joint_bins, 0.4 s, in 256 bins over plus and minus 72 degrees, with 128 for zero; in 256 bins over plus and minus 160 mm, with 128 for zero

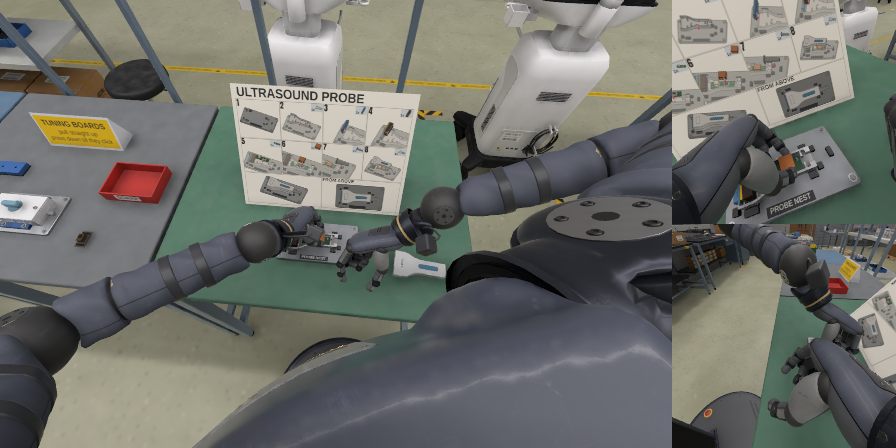R joints 45 80 -96 133 84 -17 2, 243 -152 103, -38 41 -83, 74 67 0, 25, tips 15 19 124, 15 75 125, 6 43 74, -10 41 66, -21 39 60. L joints 53 16 -95 97 26 -43 75, 398 -143 42, -22 -35 -91, -84 54 0, 8, tips 15 -30 124, 15 -62 126, 7 -45 62, -10 -42 56, -22 -42 51. Torso joints 833. Base. Head -28 61. Camera 108 -31 666, 42 -23 -88, -47 -88 0

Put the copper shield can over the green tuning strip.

128 128 128 128 128 128 128 66 128 128 128 128 128 128 128 128 128 128 128 128 128 128 128 128 128 128 127 128 129 128 0 128 132 129 128 124 129 128 128 128 128 128 128 128 128 128 128 128 128 128 128 128
